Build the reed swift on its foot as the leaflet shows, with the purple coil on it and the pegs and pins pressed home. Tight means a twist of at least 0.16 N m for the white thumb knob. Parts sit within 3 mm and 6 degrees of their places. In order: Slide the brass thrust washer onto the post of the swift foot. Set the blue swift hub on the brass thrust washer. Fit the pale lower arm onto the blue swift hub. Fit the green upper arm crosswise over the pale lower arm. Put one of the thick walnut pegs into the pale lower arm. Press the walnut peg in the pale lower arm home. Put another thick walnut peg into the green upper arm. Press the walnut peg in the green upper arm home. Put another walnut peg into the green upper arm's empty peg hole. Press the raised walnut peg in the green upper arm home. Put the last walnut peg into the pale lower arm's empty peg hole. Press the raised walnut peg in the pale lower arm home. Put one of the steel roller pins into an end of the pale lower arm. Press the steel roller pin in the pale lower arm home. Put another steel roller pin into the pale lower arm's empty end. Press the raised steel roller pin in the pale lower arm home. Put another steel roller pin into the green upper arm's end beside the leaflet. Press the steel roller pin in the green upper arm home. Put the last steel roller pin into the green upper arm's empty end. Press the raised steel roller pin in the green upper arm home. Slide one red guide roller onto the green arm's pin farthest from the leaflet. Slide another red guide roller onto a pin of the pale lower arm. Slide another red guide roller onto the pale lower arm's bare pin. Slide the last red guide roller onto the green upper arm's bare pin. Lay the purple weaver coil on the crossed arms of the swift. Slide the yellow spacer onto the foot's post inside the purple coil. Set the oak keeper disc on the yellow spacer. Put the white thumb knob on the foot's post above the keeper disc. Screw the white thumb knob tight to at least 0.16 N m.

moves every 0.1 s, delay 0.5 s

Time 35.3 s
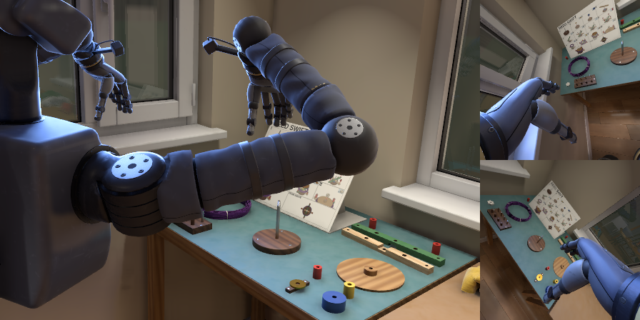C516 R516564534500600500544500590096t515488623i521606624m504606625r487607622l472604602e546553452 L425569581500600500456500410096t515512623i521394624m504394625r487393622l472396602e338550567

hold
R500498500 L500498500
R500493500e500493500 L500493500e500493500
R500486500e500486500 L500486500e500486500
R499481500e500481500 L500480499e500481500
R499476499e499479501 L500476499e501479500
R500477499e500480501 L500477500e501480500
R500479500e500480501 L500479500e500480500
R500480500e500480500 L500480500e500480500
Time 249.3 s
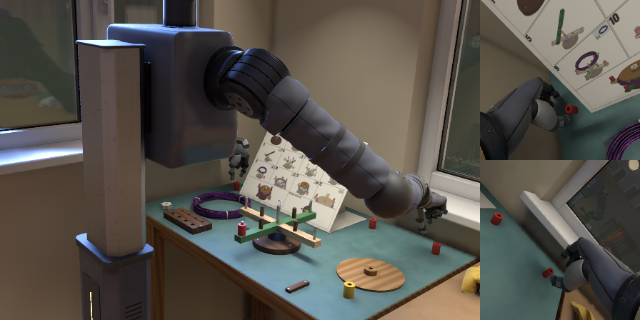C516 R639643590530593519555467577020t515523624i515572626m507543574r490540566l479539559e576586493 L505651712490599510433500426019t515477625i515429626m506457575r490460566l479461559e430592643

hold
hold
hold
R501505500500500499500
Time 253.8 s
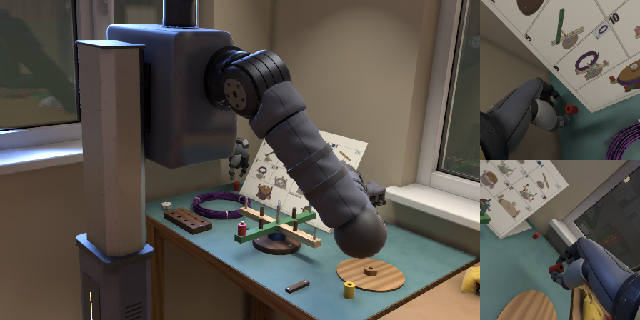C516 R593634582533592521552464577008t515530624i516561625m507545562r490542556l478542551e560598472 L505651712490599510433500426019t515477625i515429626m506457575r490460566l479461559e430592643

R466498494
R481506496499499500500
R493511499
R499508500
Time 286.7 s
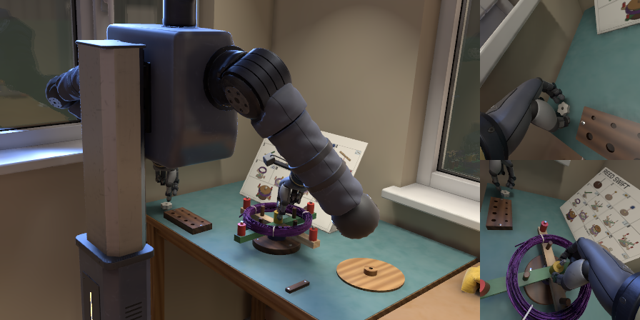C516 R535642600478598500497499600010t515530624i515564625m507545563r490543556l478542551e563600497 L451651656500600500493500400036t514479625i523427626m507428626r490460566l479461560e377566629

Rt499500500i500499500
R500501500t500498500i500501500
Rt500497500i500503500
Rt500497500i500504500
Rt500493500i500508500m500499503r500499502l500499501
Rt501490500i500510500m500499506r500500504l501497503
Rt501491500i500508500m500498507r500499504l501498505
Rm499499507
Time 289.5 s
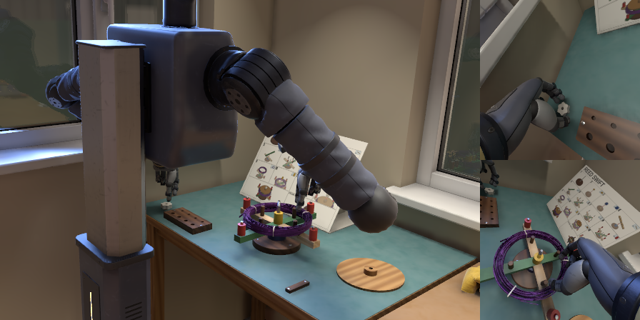C516 R547631594481598501506501600030t515516624i515578625m506543574r490540566l478539559e570594491 L451651656500600500493500400036t514479625i523427626m507428626r490460566l479461560e377566629

R536517468498512495500
R535518469498512495500
R533520471499512496500
R529521476499511496500
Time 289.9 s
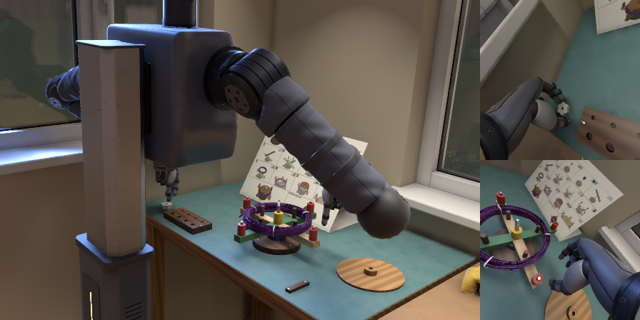C516 R567636578489599502527502596030t515516624i515578625m506543574r490540566l478539559e570589475 L451651656500600500493500400036t514479625i523427626m507428626r490460566l479461560e377566629

R523520481499509497500
R514518487499506498500
R506516494
R501511499
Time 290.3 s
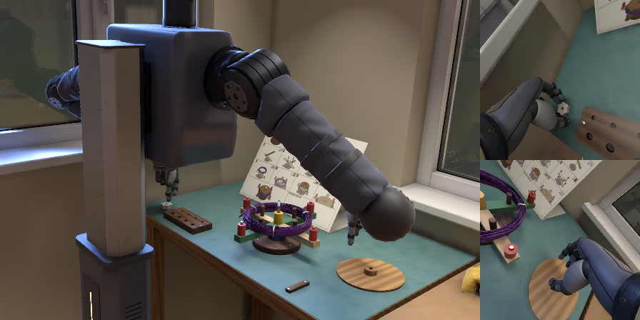C516 R581642567495600501542502591030t515516624i515578625m506543574r490540566l478539559e568585464 L451651656500600500493500400036t514479625i523427626m507428626r490460566l479461560e377566629

hold
hold
hold
hold
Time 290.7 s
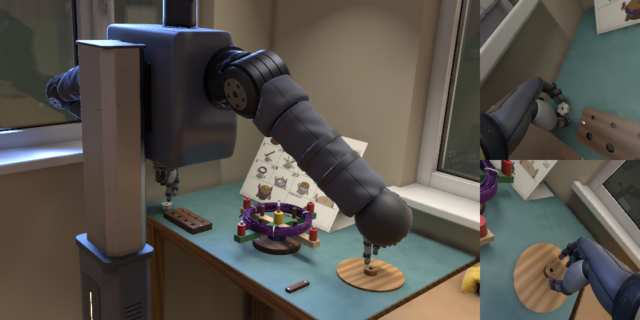C516 R592652558499600500554501584030t515516624i515578625m506543574r490540566l478539559e566586460 L451651656500600500493500400036t514479625i523427626m507428626r490460566l479461560e377566629

hold
R500503501500501499500
R500507501
R501510500
R501512500
R500511500
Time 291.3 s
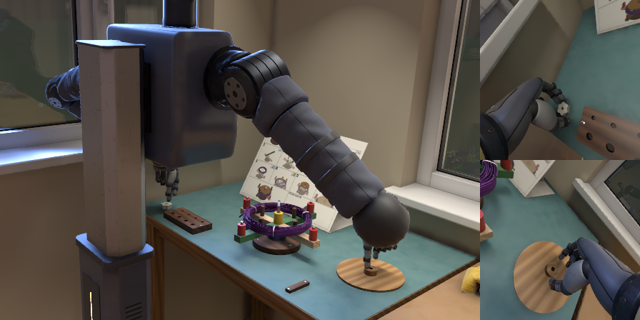C516 R592654558499600500554501584030t515516624i515578625m506543574r490540566l478539559e565587460 L451651656500600500493500400036t514479625i523427626m507428626r490460566l479461560e377566629

R500509500
R500505500
hold
hold
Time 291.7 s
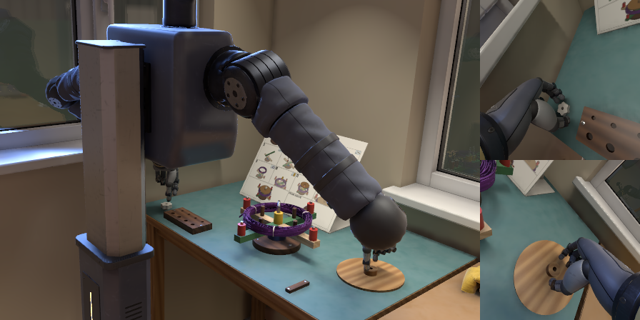C516 R592656558500600500555500584030t515516624i515578625m506543574r490540566l478539559e564588461 L451651656500600500493500400036t514479625i523427626m507428626r490460566l479461560e377566629

Rt500504500i500496500
Ri500495500
Rt500504500
Rt500504500i500495500
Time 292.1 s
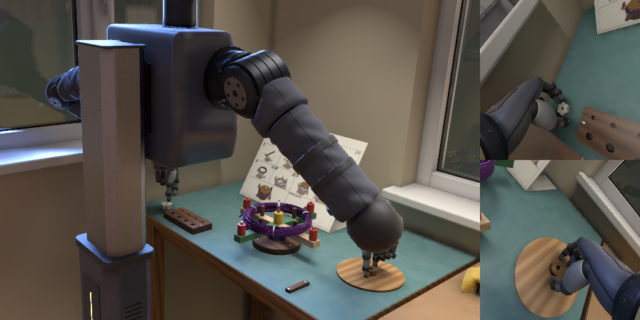C516 R592660558500600500555500584030t515516624i515578625m506543574r490540566l478539559e563590462 L451651656500600500493500400036t514479625i523427626m507428626r490460566l479461560e377566629

Ri500495500
Rt500503500
Rt500503500i500495500
Rt500503500i500495500
Rt500503500i500495500
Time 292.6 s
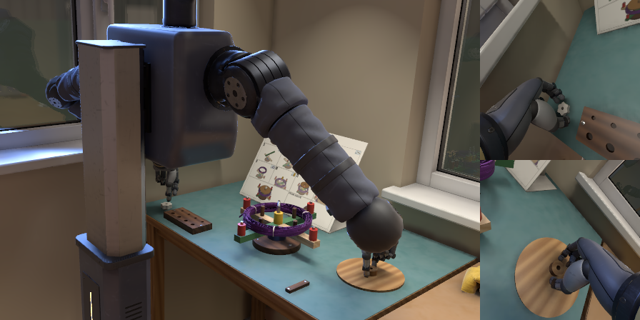C516 R592660558500600500555500584025t515519624i515575625m506543574r490540566l478539559e563590462 L451651656500600500493500400036t514479625i523427626m507428626r490460566l479461560e377566629

Rt500499500i500499499
Rt500507499i501492498m500500499r500500499l501500499
Rt501515497i502485496m500500497r500500497l501500497
Rt501520495i502481494
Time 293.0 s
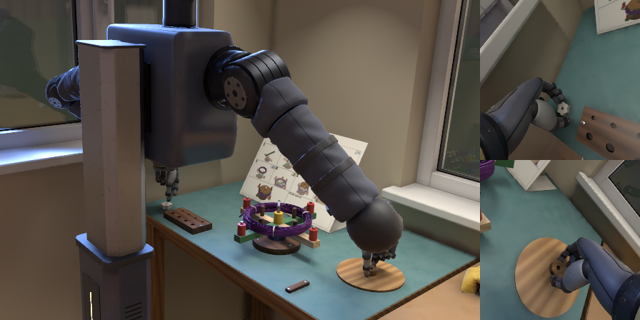C516 R592660558500600500555500584019t515523624i515569625m506543574r490540566l478539559e563590462 L451651656500600500493500400036t514479625i523427626m507428626r490460566l479461560e377566629

Rm500500497r500500497l501500497
Rt502520494i503481494m500500497r500500497l501501498
Rm500500497r500500497l501501498
Rm500500497r500500497l500500498
R500499500
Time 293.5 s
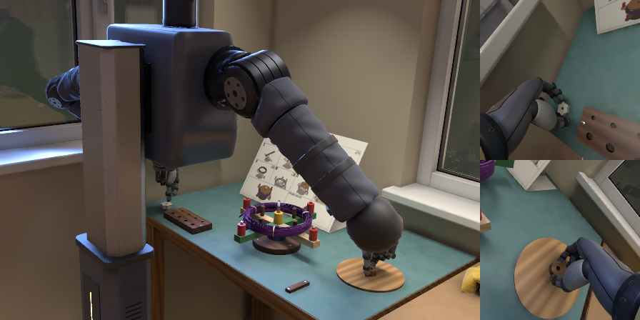C516 R592660558500600500555500584016t515524624i516566625m506543573r490540565l479539558e563590462 L451651656500600500493500400036t514479625i523427626m507428626r490460566l479461560e377566629

R500495500m500500497r500500497l500500498
R500489500
R499481501500498500500m500500497r500501498
R497474503500497500500m500501498l500501499e510487496
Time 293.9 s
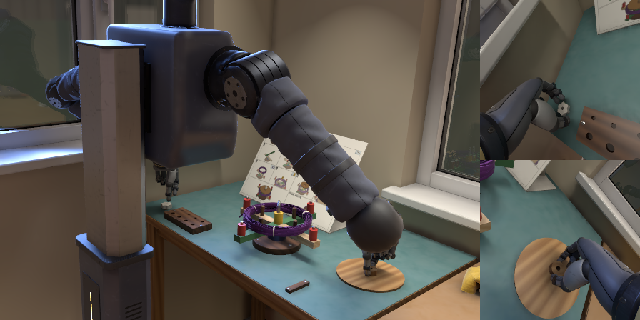C516 R592660558500600500555500584015t515525624i516566625m506544569r490540561l480540555e563590462 L451651656500600500493500400036t514479625i523427626m507428626r490460566l479461560e377566629

R492467508500495500500
R487463512500494500500m500501499r499501499
R482461517500493500500
R477462521500493500500r499501499l500501499
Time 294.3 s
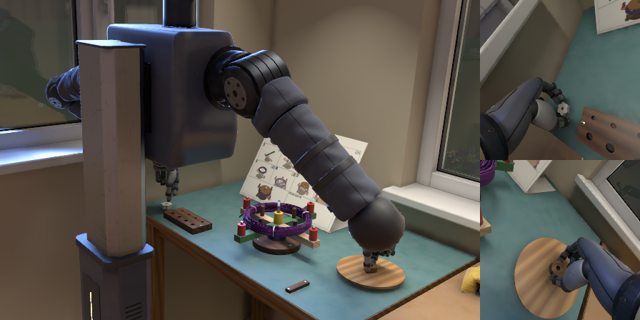C516 R592657558500600500555500584014t515525624i516566625m506544565r491540558l479540552e563589461 L451651656500600500493500400036t514479625i523427626m507428626r490460566l479461560e377566629

R474466524500493500500
R472469526500492500500
R470472528500492500500r500502499
R469475529500493500500
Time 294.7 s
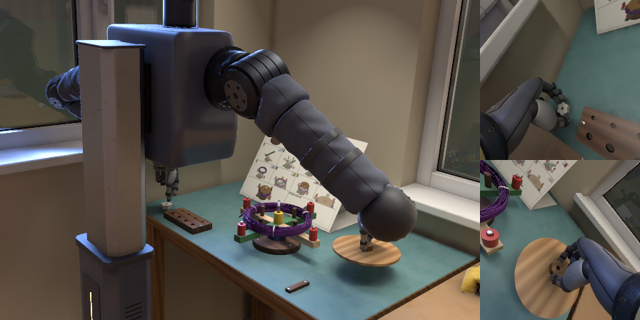C516 R588642562501600500548500588015t515525624i516566625m506545563r490541557l479541552e568584461 L451651656500600500493500400036t514479625i523427626m507428626r490460566l479461560e377566629

R469480530500493501500
R470486529500493501500
R473495525500494500500
R479504519500495500500
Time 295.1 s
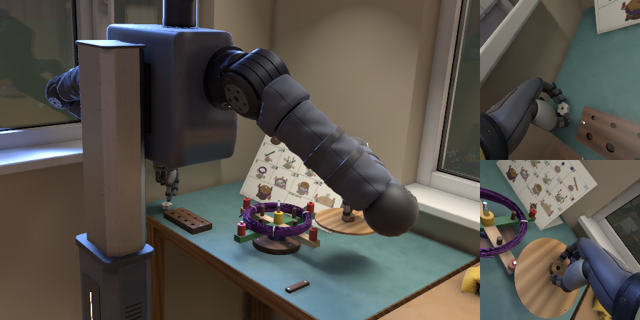C516 R576627573501600500537499593015t515525624i516566625m506545563r490542556l478542551e571585468 L451651656500600500493500400036t514479625i523427626m507428626r490460566l479461560e377566629

R488509511500497500500
R495510505500498500500
R498507501
hold
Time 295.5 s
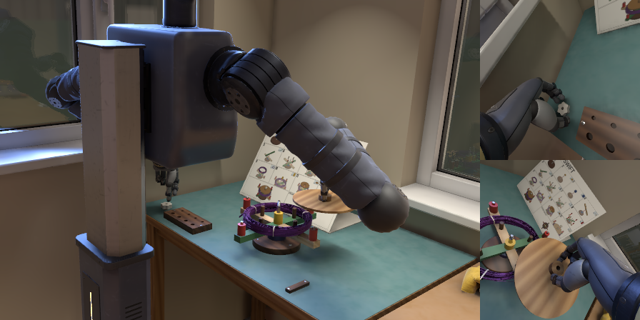C516 R562620585500600500527500596015t515525624i516566625m506545563r490543556l478542551e572590483 L451651656500600500493500400036t514479625i523427626m507428626r490460566l479461560e377566629

hold
hold
hold
hold
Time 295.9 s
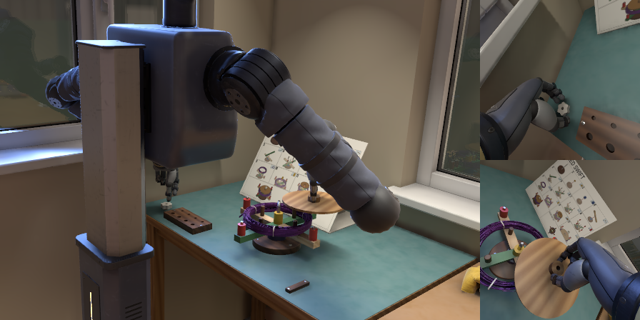C516 R557624589501600500523500597015t515525624i516566625m506545563r490543556l478542551e570593489 L451651656500600500493500400036t514479625i523427626m507428626r490460566l479461560e377566629

hold
Li500499500m500500499
Lt500507501i499490502m499509495
Lt500519501i496478501m498520479
Lt501528499i495472499m499526461
Lt501526497i494478496m501518457
Li495488497m501507473
hold
Lm500500497
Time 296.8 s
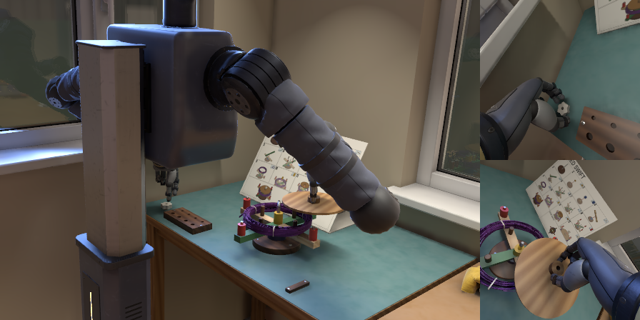C516 R557624589501600500523500597015t515525624i516566625m506545563r490543556l478542551e570593489 L451651656500600500493500400037t514479625i523427626m507429625r490460566l479461560e377566629

Lm500500498
hold
R498500501 L499501501t500487502i500508502
R495500503 L497503503t500484502i500512502
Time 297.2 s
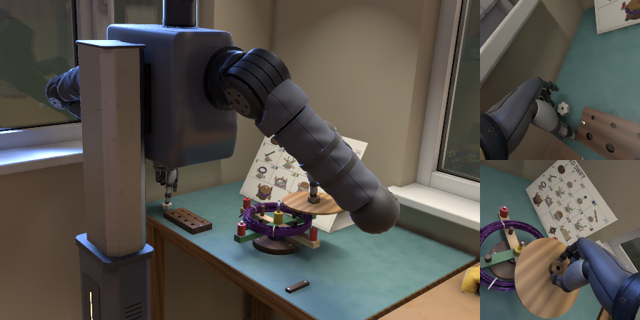C516 R557624589501600500523500597015t515525624i516566625m506545563r490543556l478542551e570593489 L451651656500600500493500400069t515510624i516395624m506456578r490460566l479461560e377566629

R489499505e499502508 L496503504t500486501i500515501e501495504
R484499508e498504511 L496503505t500491499i500512500
R480499511 L495504505t500491500i500511500
R476500512501500499500 L495504505t500499500i500502500
R473500513 L496504505t500494500i500506500m500500499r500500499l500500499
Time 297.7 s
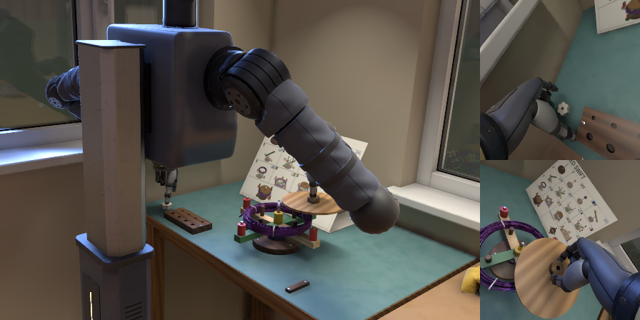C516 R557624589501600500523500597015t515525624i516566625m506545563r490543556l478542551e570593489 L451651656500600500493500400068t515510624i515396624m506456574r490460566l479461560e377566629

R473499513 L496505504t500498500i500503500m501500500r500499500l500501500
R476499512 L497506503i500504500m501500500
R480500510501500500500 L498507502t500497500i500503500m500500501r500500501l500500501
R486503507 L499507501
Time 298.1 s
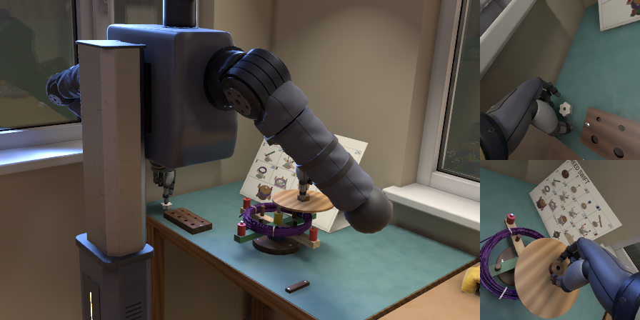C516 R549624593501600500523500597015t515525624i516566625m506545563r490543556l478542551e568595494 L449653658500600500493500400041t515491625i515415626m506457574r490460566l479461560e377564631

R492505503 L499507499t500497500
R497506501 L500507499t500497500i500505500m500500499r500500499l500500499
R499505500 L500507500t500499500i500500499
R500505500 L500508500i500499500
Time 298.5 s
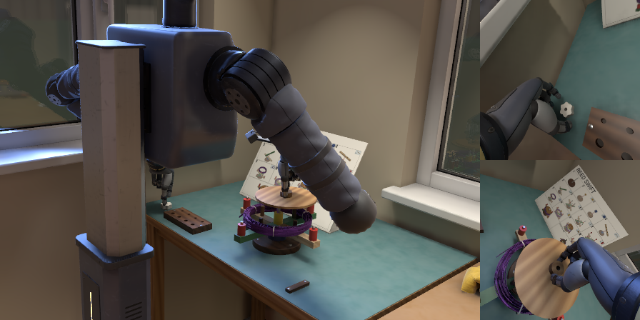C516 R538624599502600501523499597015t515525624i516566625m506545563r490543556l478542551e563600503 L448655660500600500493500400037t515489625i515419626m507457574r490459566l479461560e377564630

R501506500 L500508500
R500506500 L500505500m500500501r500500501l500500501
R500506500
R500506500
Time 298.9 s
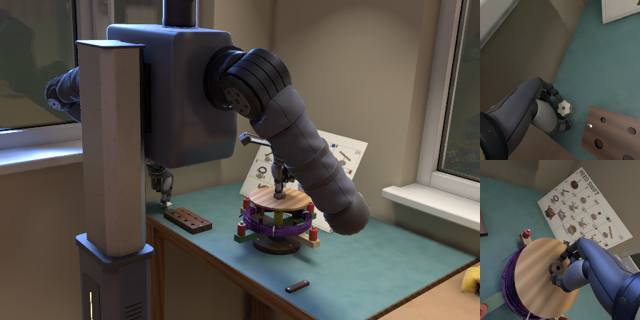C516 R535626600501600502523498597015t515525624i516566625m506545563r490543556l478542551e561602505 L447659660500600500493500400031t515485625i515423626m506456574r490460566l479461559e377567629

R500506499 L500500500
R500507499
R500509500
R500510500
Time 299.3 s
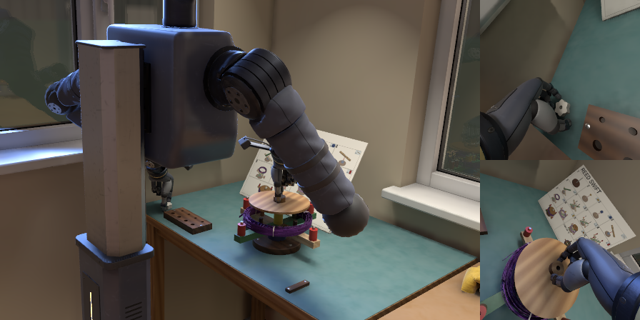C516 R534629600501600502523498597015t515525624i516566625m506545563r490543556l478542551e560602504 L447661660500600500492500400032t515485625i515421626m506457574r490460566l479461560e377570627

R500509500t503519495
R500507500
hold
hold
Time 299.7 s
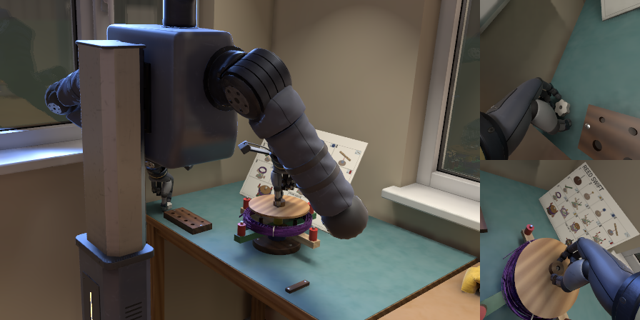C516 R535632600501600502523498597015t515525624i516566625m506545563r490543556l478542551e559603503 L447661660500600500493500400032t515485625i515421626m506457575r490460566l478461560e377570627

hold
hold
hold
R500500500t500510498i501490498 Lt500495500i500505500
